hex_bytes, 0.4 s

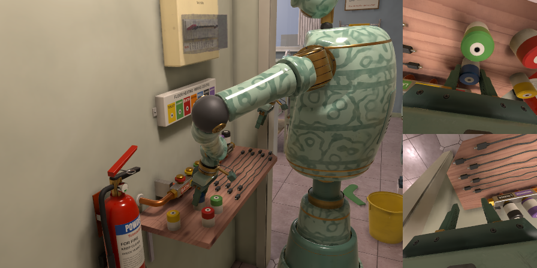R 262 464 1561, -30 94 16, -46 0 -89, 52. L -33 580 1060, -28 95 14, -47 0 -88, 41. Base. Camera 615, -1 31 95, 100 4 0

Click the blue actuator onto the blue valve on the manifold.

80080080080080080087D73077762180880281FB84800800800
